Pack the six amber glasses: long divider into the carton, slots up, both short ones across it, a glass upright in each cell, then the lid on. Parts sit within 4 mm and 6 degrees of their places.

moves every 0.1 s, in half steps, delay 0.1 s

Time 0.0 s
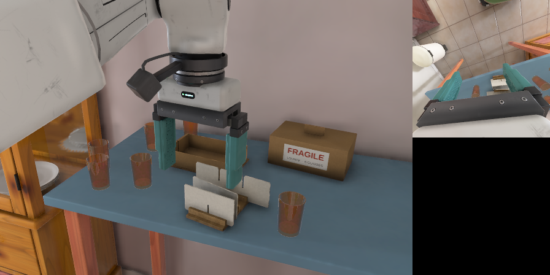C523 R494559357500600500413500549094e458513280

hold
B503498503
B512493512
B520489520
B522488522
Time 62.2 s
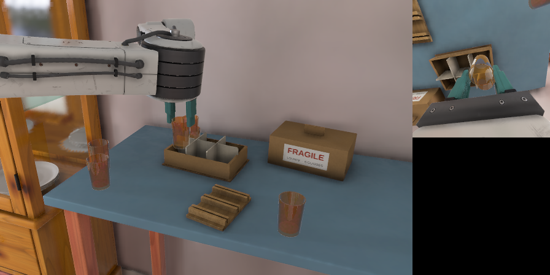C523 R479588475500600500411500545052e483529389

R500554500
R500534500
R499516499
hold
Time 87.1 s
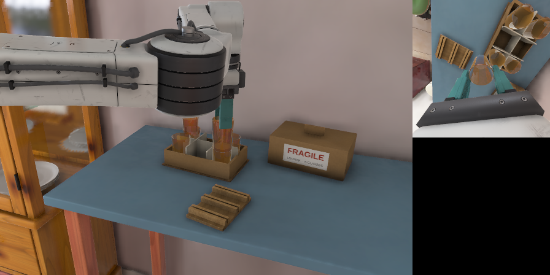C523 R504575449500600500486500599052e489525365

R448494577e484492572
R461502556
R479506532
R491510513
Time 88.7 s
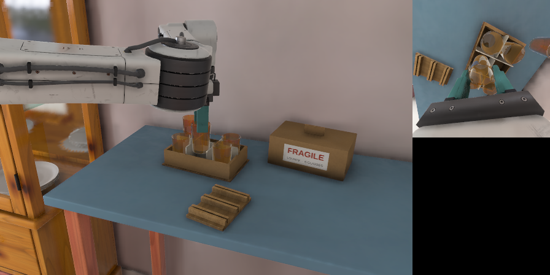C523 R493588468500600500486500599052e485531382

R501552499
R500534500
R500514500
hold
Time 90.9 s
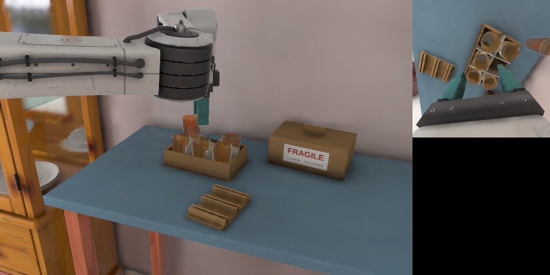C523 R493580467500600500486500599072e485527381

hold
B504496500
B511490500
B518483500
B525478500
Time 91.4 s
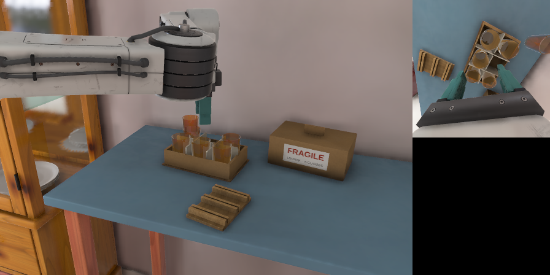C523 R495580468500600500486500599072e488527383

R500500500 B530474500
B533470500
B534469500
B533469500
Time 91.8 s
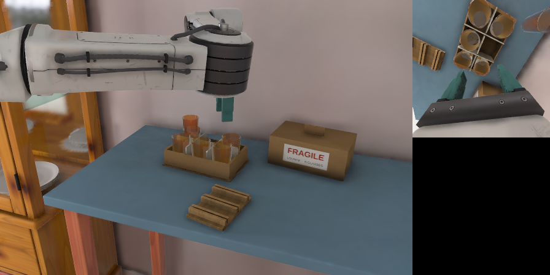C523 R513580476500600500486500599072e508527391

B531471500
B528475500
B522480499
B515486500
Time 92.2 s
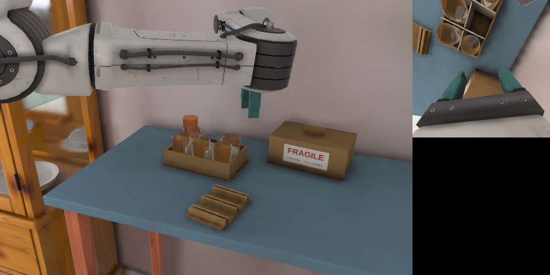C523 R529580482500600500486500599072e523527397

B507493500
hold
hold
hold
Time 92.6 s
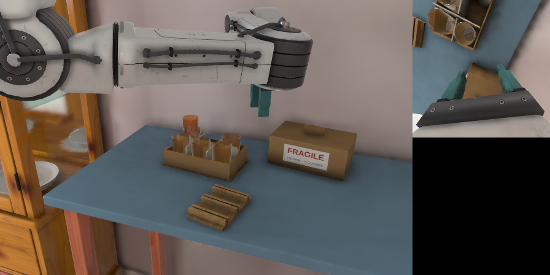C523 R533580483500600500486500599072e526527398

R485502511
R466504520500498500500
R445508534500496500500
R433512542500494500500
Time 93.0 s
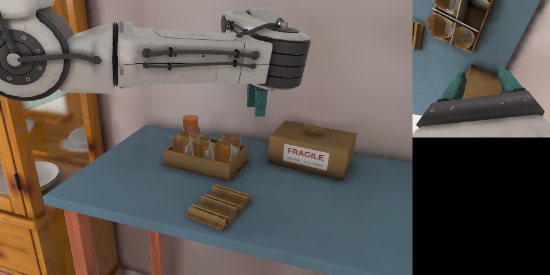C523 R530580486500600500486500599072e525527400

R421514550500490500500e479504551
R418512553500490500500e475502555
R417510554500490500500e471502560
R414514554500490500500e467506561
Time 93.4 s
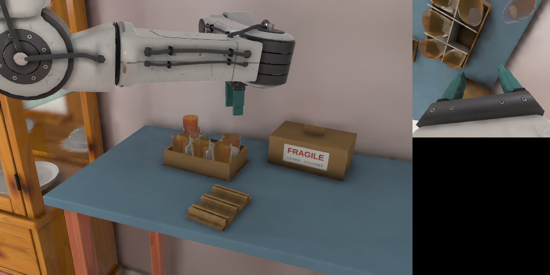C523 R512583497500600500479500598072e519529413

R414514554500490500500e464504559
R417514554500490500500
R421514550500490500500
R427516545500492500500
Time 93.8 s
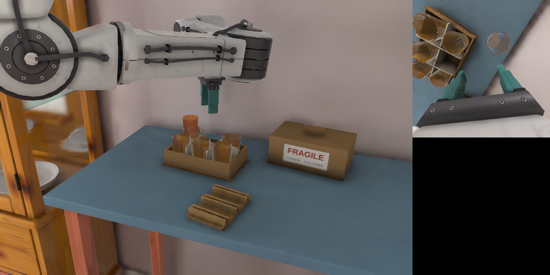C523 R496586507500600500473500596072e513530423

R445516534
R464518522
R485514511e491504508
R496510504e497498503
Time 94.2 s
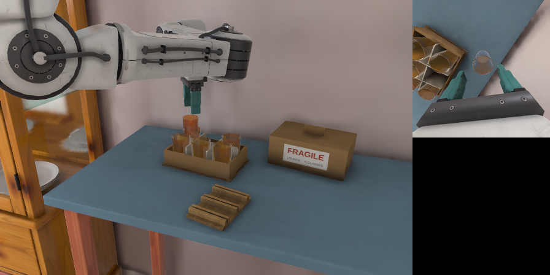C523 R484590515500600499470501595072e505532432

R500506500
R499506499
hold
hold
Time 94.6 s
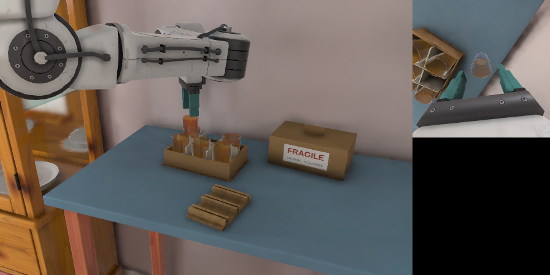C523 R484592515500600500470500595072e505532432

hold
R500514500
R499530499
R499536499
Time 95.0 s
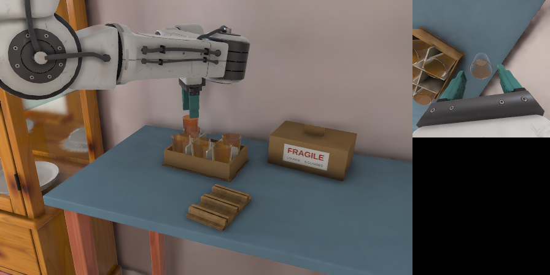C523 R484595515500600499470501595072e505534432

R497528500
R500514500
R500504500
hold
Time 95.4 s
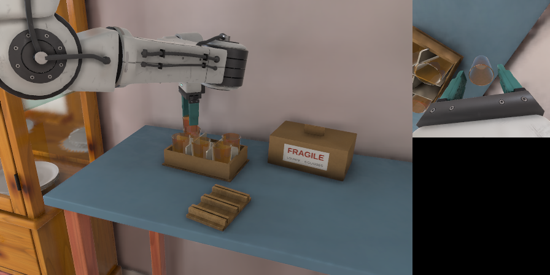C523 R484599515500600500470500595072e504537432

hold
R500500500500498500475
hold
hold
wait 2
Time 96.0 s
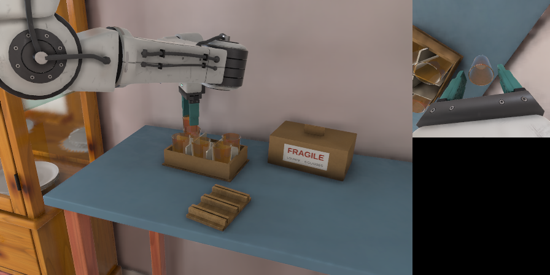C523 R484599515500600500469500595072e504537432

hold
hold
hold
R499488499
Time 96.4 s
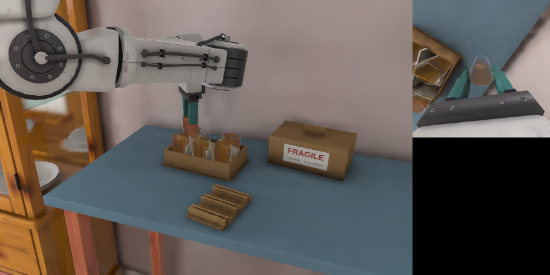C523 R484599515500600500469500595052e504537432

R500470497500500500494
R503442494e512468492
R508418488e518454489
R515408471e528454474
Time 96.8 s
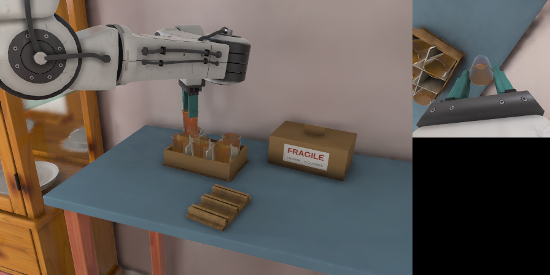C523 R484588514500600500469500595052e506531431

R525414448e543458452
R536432427e553468432
R543456413e555484420
R544478405e553498411
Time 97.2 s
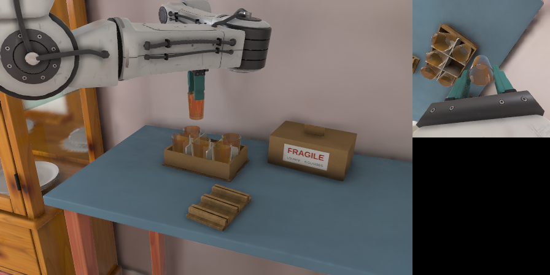C523 R490575503500600500469500595052e513525423

R546492404e549502407
R539500417
R531508439
R516512464
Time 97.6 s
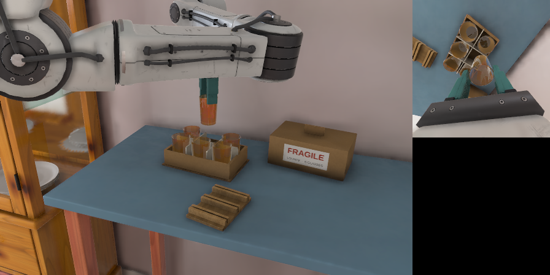C523 R498573484500600500469500595052e523525404

R506512484
R500510497
R500506500
R500504500
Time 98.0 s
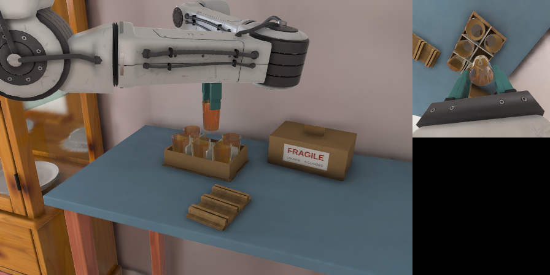C523 R500576481500600499469501595052e525527400

hold
hold
hold
R500512500
R500530500
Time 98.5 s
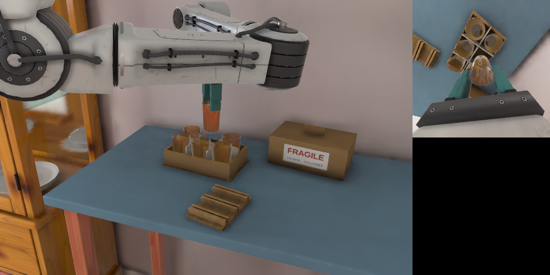C523 R500576481500600500469500595052e525528400

R500552500
R500566500e497534495
R500572500e496536496
R500568500e495536493
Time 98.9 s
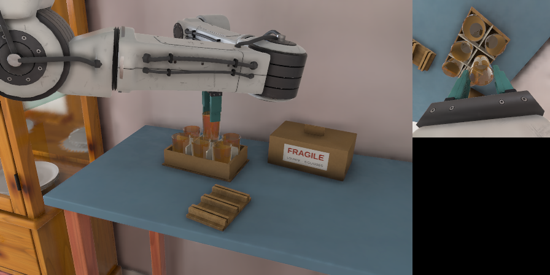C523 R500586481500600499469501595052e524533399

R499554499e496530496
R500534497e497518497
R501514499
hold
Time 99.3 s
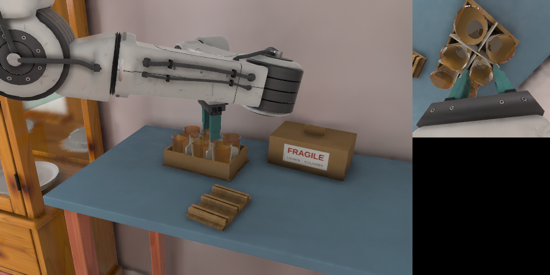C523 R500598481500600500469500595052e523539399

R500500500
hold
R500500500500500500510
R500500500500500500505
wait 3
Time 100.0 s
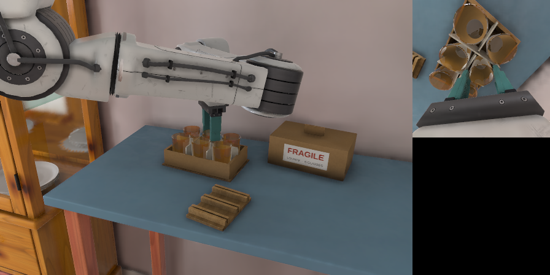C523 R500598481500600500469500595055e523539399

hold
R500496500
R500480500
R506462500
R525460499500492500500
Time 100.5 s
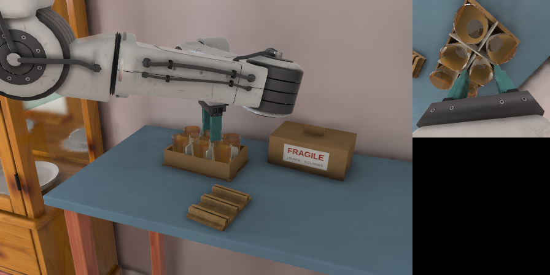C523 R500595481500600500469500595057e524537399

R547470496500480500500
R561480495500462500500
R566486495500444500500e509476484
R565488494500434500500e509472484
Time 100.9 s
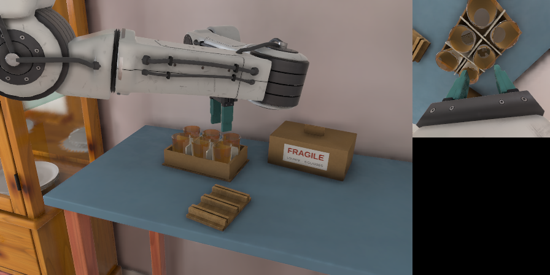C523 R508590481500600500455500589057e525534396

R562488494500432500500
R561488495500432500500
R562490497500432500500
R562490497501432499500
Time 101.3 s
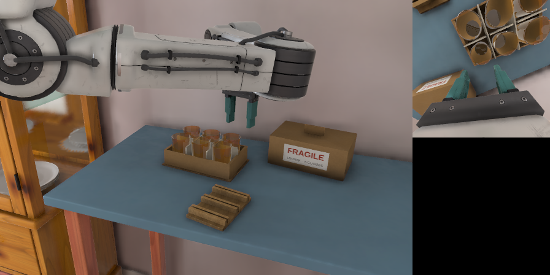C523 R522588480500600500419500558057e526530394

R561490495501432499500e504480493
R562488494500432500500
R561488495500432500500
R562488497500432500500
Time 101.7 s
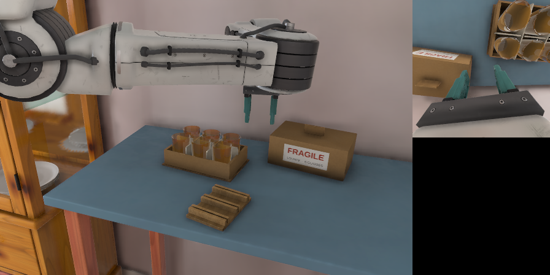C523 R535586478500600500401500513057e527527393

R561490495501432499500
R561490495501432499500e499484504
R561490495499430499500
R561488495499430499500
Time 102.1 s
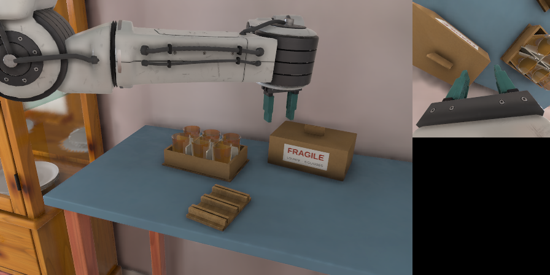C523 R548584478500600500407500464057e527525394

R561490495500432500500
R566488495501436499500
R568492496501444499500
R559498497501462499500
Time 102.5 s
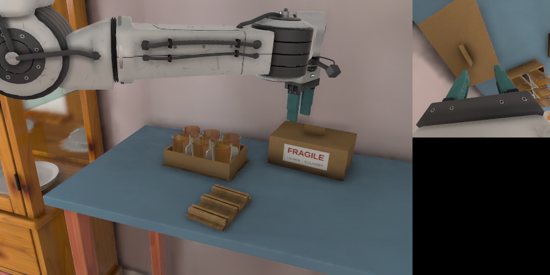C523 R561582476499600500434500425057e526523398

R547504496500480500500
R525508496
R508508500
R500508500500500497500
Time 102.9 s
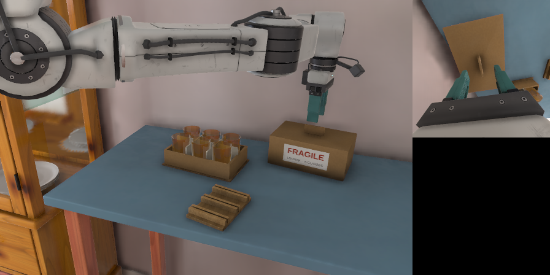C523 R571582476499600500450499414057e523523404

R499506501
hold
R500500500
hold
hold
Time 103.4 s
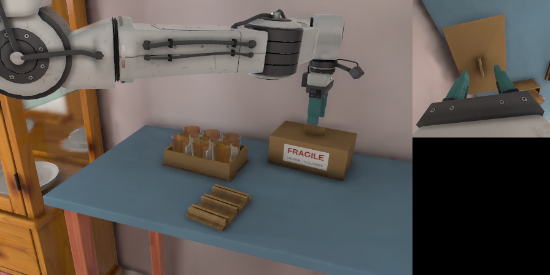C523 R571584476500600500450500414057e524524404

R500512500500500500467
R500524500e499506499
R500534500
R500532500
